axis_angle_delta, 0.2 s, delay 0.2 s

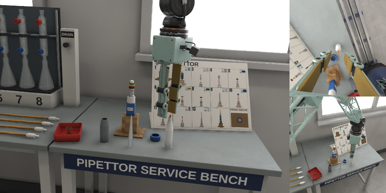R 825 387 144, 0 0 -100, -50 -86 0, 50. Base. Camera 834 -448 430, -10 95 -29, 99 12 5

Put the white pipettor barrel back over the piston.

position: 1.1 -0.7 -7.6; rotation: 0.56 -0.82 -0.11 0.3
base: 0.0 0.0 0.0
